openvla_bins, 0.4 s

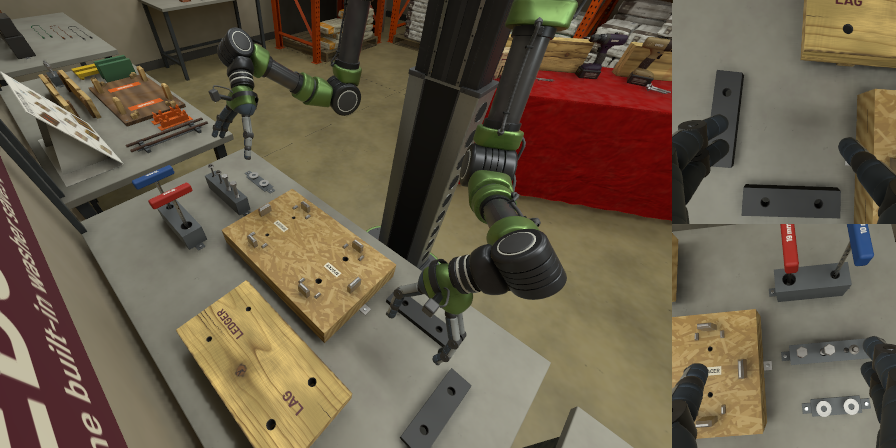R -286 -225 834, -35 84 42, -71 -53 47, 126, tips 0 -75 146, 12 74 147, -12 74 147. L 150 201 561, -30 82 49, -70 -54 48, 93, tips 0 56 146, 12 -55 147, -12 -55 147. Base. Camera 1525, 2 -68 -73

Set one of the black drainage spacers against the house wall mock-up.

128 128 128 128 128 128 255 128 128 128 128 128 128 128 128 128 158 190 125 142 139 119 143 128 117 128 128 137 128 128 137 128 128 128 128
